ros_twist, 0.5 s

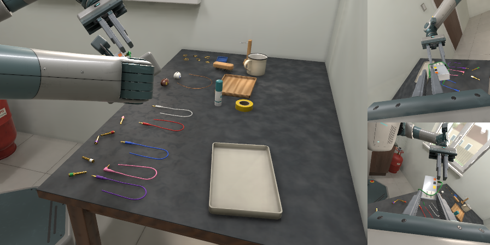R 541 -357 235, 6 94 -32, 90 9 43, 47. L 554 -276 289, 30 -85 -43, -89 -9 -44, 13. Camera 460 -1113 532, 25 83 -50, 96 -29 0

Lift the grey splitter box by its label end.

right_twist: {linear: {x: 0.000, y: 0.000, z: 0.000}, angular: {x: 0.00, y: 0.00, z: 0.00}}
right_gripper: {position: 0.037}
left_twist: {linear: {x: -0.047, y: 0.024, z: -0.041}, angular: {x: -0.02, y: 0.01, z: -0.02}}
left_gripper: {position: 0.082}
